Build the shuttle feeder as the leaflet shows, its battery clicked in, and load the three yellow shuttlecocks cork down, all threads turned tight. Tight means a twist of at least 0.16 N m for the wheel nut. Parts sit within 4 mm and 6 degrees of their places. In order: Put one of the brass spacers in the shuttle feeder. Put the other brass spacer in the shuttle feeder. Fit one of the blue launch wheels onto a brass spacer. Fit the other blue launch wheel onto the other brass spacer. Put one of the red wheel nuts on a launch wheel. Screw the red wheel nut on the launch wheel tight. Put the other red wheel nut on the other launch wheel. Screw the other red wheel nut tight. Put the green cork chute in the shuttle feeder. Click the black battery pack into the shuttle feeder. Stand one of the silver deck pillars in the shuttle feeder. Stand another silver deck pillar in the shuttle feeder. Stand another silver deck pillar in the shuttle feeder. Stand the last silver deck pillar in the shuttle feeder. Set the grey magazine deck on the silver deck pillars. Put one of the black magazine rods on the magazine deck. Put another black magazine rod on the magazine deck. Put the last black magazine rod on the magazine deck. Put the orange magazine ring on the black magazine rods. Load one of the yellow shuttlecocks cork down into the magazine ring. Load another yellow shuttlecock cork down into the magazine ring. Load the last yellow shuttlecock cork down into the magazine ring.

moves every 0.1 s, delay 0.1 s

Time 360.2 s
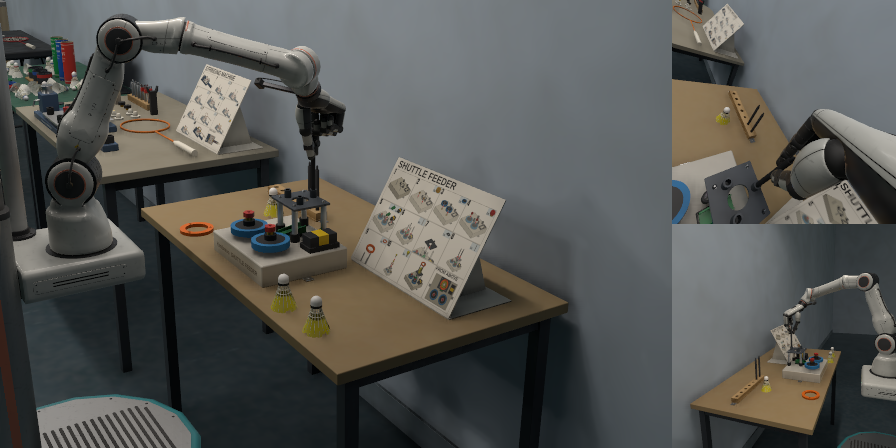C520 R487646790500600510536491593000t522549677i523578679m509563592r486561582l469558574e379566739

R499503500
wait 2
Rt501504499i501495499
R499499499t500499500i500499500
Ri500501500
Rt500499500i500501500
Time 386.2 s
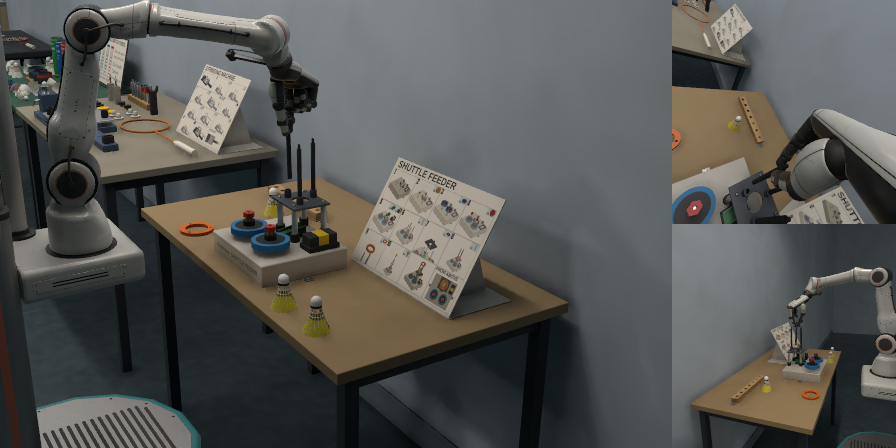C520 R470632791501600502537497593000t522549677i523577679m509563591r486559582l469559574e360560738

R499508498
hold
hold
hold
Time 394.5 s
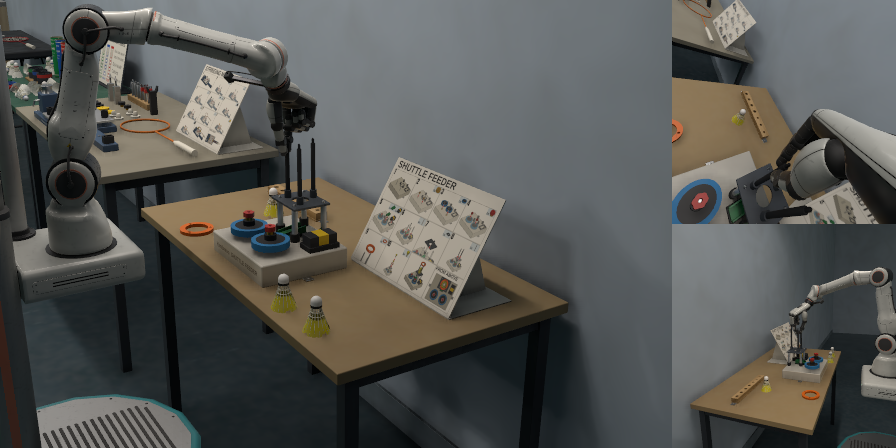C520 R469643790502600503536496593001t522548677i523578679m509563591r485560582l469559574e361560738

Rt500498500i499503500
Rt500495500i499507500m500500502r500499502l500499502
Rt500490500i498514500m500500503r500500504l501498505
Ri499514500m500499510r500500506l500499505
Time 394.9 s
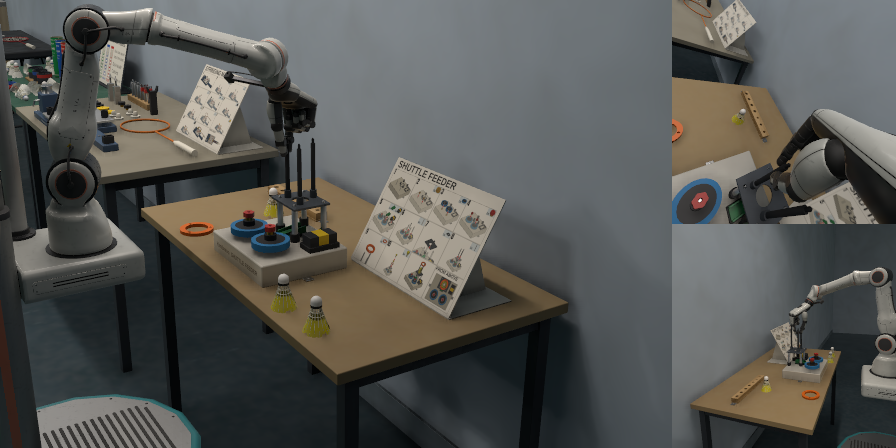C520 R469643790502600503537496593008t522544677i523582678m509563592r485559583l469558575e361560738

Rt500496500i499509500r500500505l500500504
Rt499501500m500501506r500500504l500500504
Rm500500503r500500503
Rm500500503r500500503
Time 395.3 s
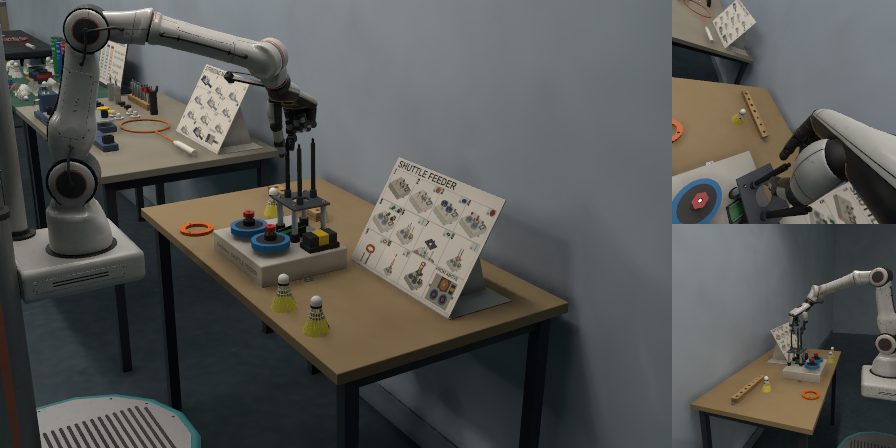C520 R469643790502600503536496593019t522538677i522594678m509562601r485560589l469557581e361560738

Rr500499502l501499502
Rm500500503r500499502
R499495500
R499490500r500499501l501499501
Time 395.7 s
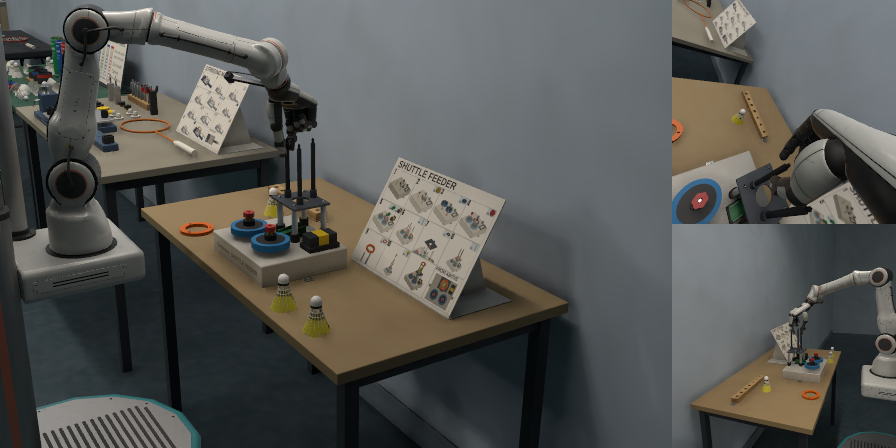C520 R469643790502600503537496593018t521539677i522594678m509562605r486559592l469556583e361560738

R498483500500499500500t500494500i499506500r500499501
R495478501t500488500i499511500r500499501
R488482506500498500500t500484500i500516500
R479491512499496500500t500483500i500517500
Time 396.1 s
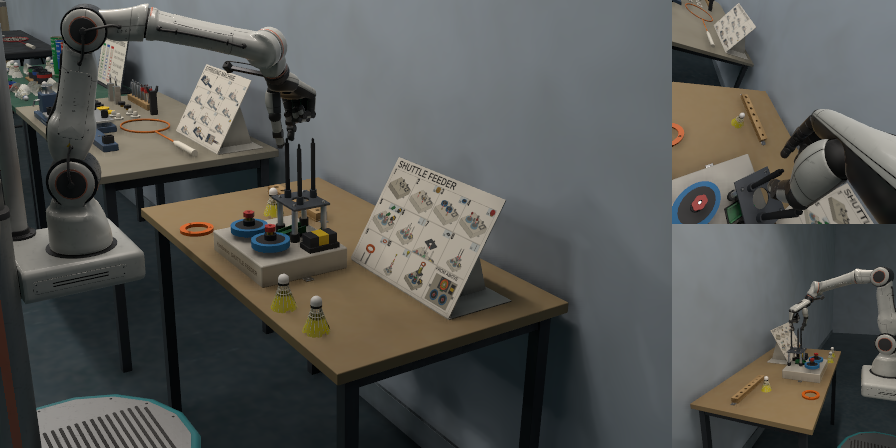C520 R467635792502600503535496594034t521528677i521605679m509562606r486558593l470555584e358560737

R471507516499494501500t500483499i500517499
R466520519500493501500t500482499i500517499
R464529520500493500500t500482500i500517500
R464532520500493500500t500486500i500513500
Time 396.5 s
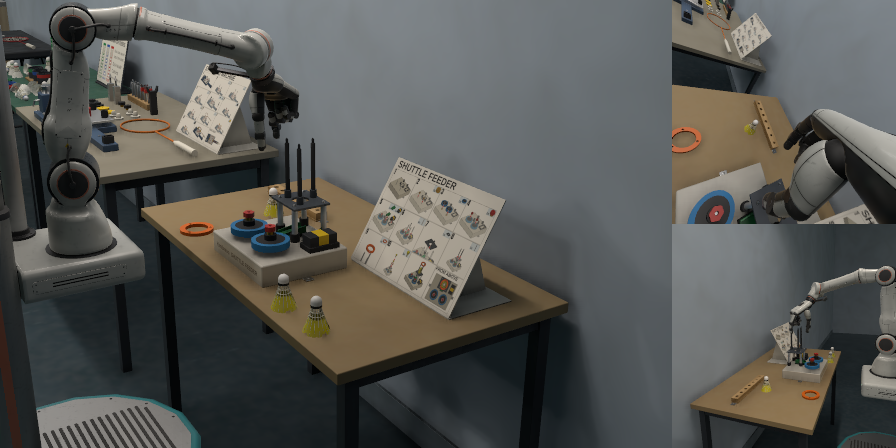C520 R453642799502600502526498597068t521506677i521628678m509562606r486558593l470555584e351559737

R464533519500493501500
R465534519500493501500
R466534519500493500500
R466534519500493500500
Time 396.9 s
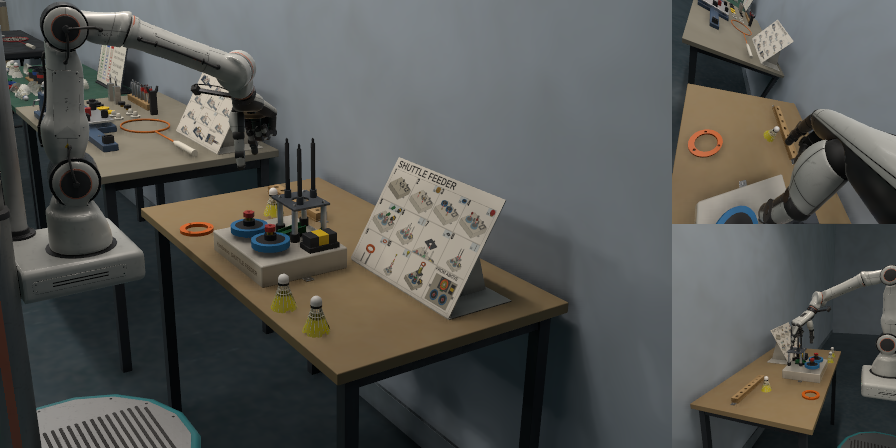C520 R438657808501600501515499599079t521498676i521634678m509562606r486558593l470555584e347559736

R466533519500493501500
R466534519501492501500
R465534519501492501500
R466534518501493501500
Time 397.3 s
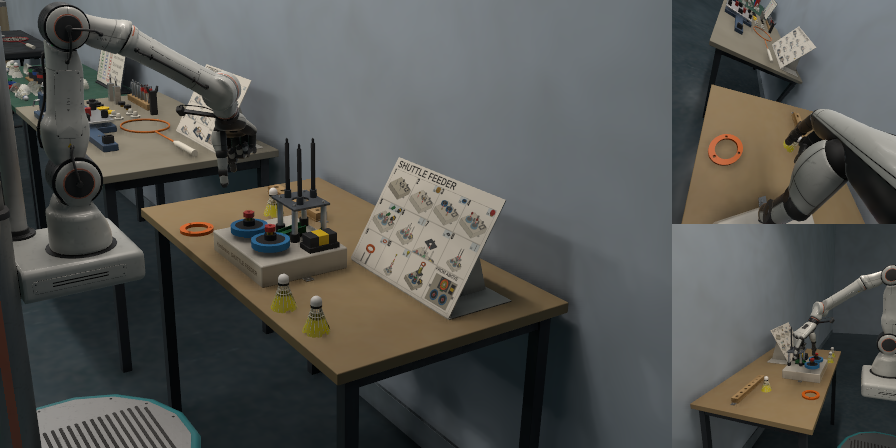C520 R423673816501600500504500600079t521498676i521635678m509562606r486558593l470555584e348559737

R467534518501493500500
R467536518501493500500
R468537518500493500500
R470538517501493501500
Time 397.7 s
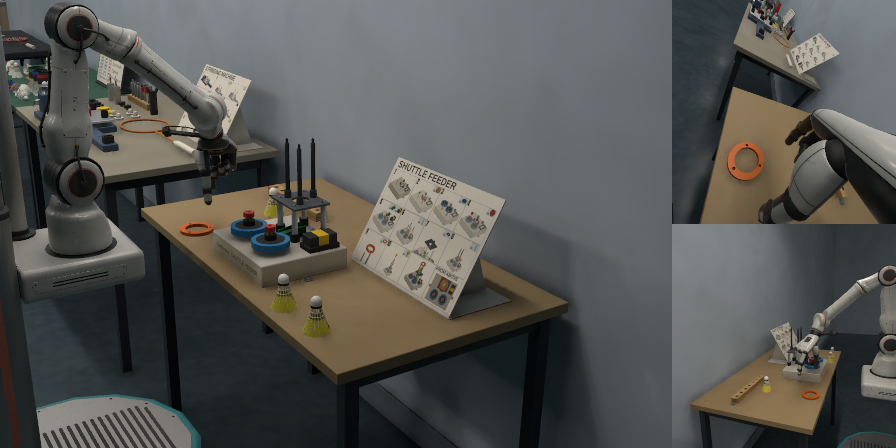C520 R410686823501600500495500600079t521498676i521635678m509562606r486558593l470555584e351559740

R474537514501494501500
R480535511501495500500
R487527507501497500500
R493518503
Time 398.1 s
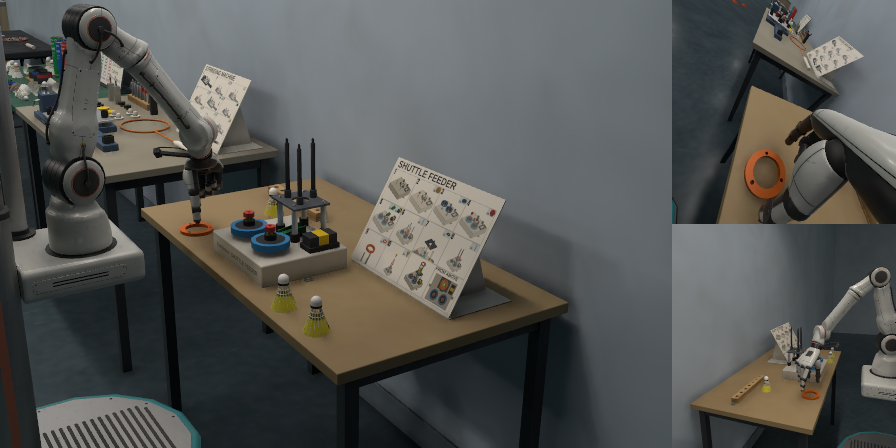C520 R399703829500600498485502599079t521498676i521635678m509562606r486558593l470555584e360562750

R498508501502499500500
hold
hold
hold
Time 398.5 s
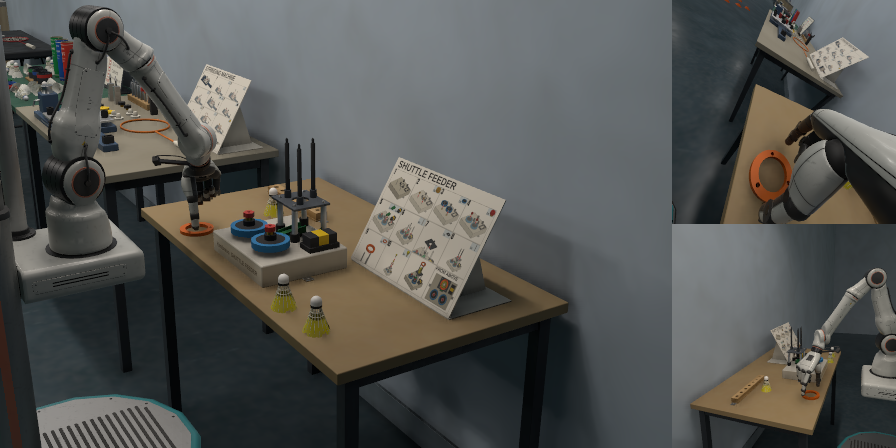C520 R399706830500600500485500599079t521498676i521635678m509562606r486558593l470555584e362562752

hold
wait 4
R501499499
hold
hold
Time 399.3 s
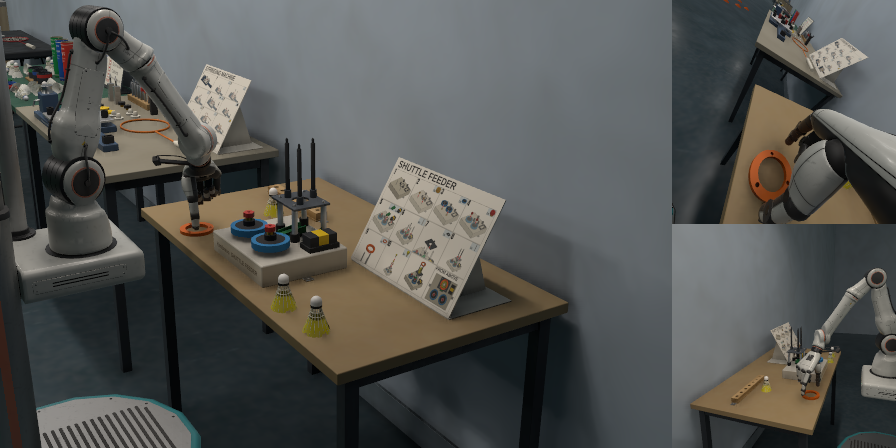C520 R399706830500600500485500599079t521498676i521635678m509562606r486558593l470555584e362562752

hold
R500503499
R500507499
R500512499500501500500
R500515498t500503500i500497500
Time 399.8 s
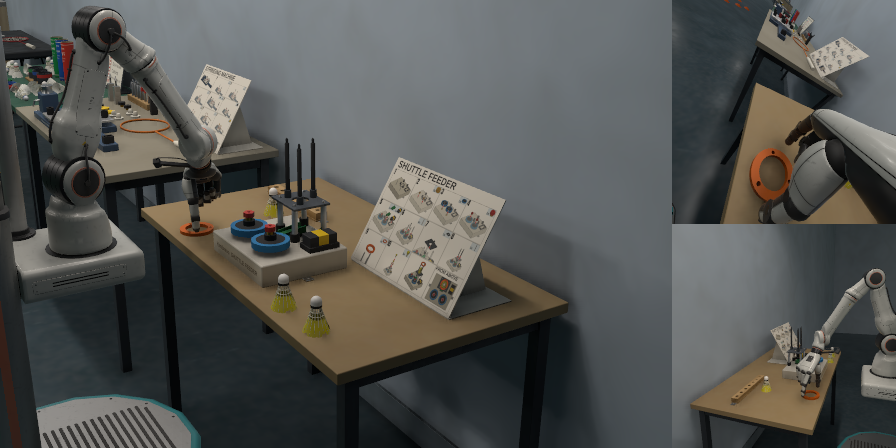C520 R399709830500600500485500599079t521498676i521635678m509562606r486558593l470555584e364563754

R500512498t500509500i500491500
R501507499t500513500i500488500
R500503499t500512500i500488500
Rt500501500i500498500
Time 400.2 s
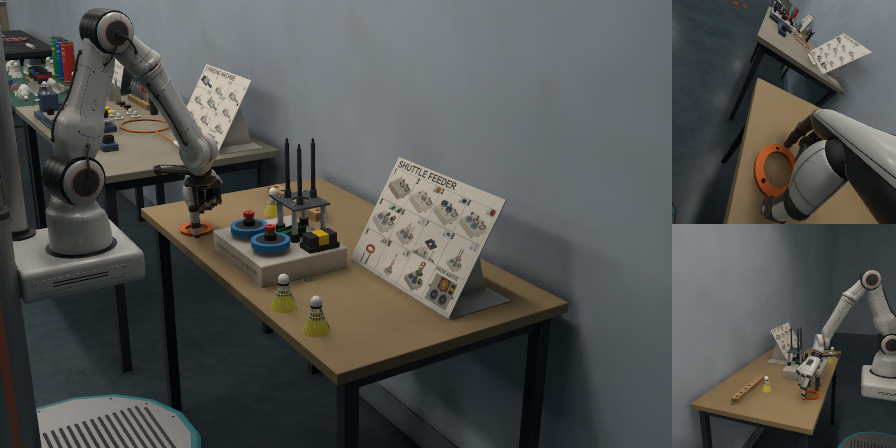C520 R399713830500600500485500599064t521508676i521625678m509562606r486558593l470555584e366564756

R500500499t501503500i501495500m500500498r500500499l500501499
Rt501507501i501491501m500499495r500500496l501500496
Rt501510500i501490500l501501496
Rt500511500i500488500m500500495r500500496l501501496
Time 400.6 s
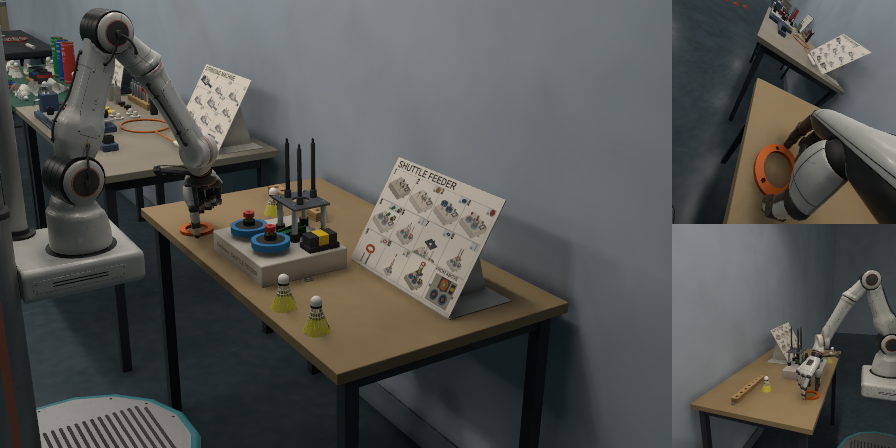C520 R399712830500600500485500599062t521509677i521623678m509561602r486557590l470556581e367564756

Rm500500495r500500496l501501496
Rr500501496
Ri501489500m500500496r500501496l500501497
Rm500500496r500501496l500501497
